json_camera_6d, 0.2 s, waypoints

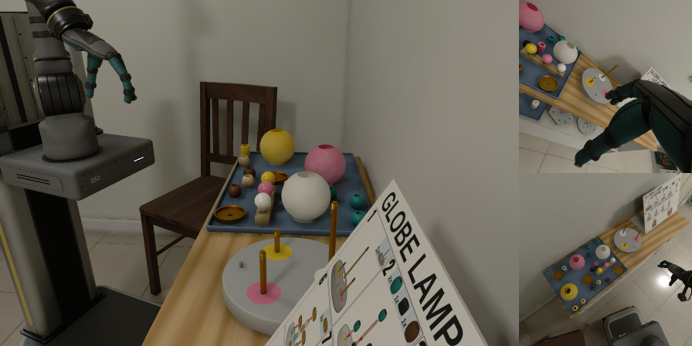R -270 -142 687, 3 93 37, 90 14 -40, 81, tips 13 -10 103, 18 89 104, 3 90 105. Base. Camera 410, -3 -93 -38
{"arm": {"position": [-0.270, -0.142, 0.687], "rotation": [0.426, -0.348, 0.835, 0.904, 0.136, -0.405], "gripper": 0.081, "thumb": [0.013, -0.010, 0.103], "index": [0.018, 0.089, 0.104], "middle": [0.003, 0.090, 0.105]}, "base": [0.000, 0.000, 0.000]}

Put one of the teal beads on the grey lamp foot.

{"arm": {"position": [-0.270, -0.142, 0.687], "rotation": [0.426, -0.348, 0.835, 0.904, 0.136, -0.404], "gripper": 0.081, "thumb": [0.013, -0.010, 0.103], "index": [0.018, 0.089, 0.104], "middle": [0.003, 0.090, 0.105]}, "base": [0.037, -0.035, 0.051]}
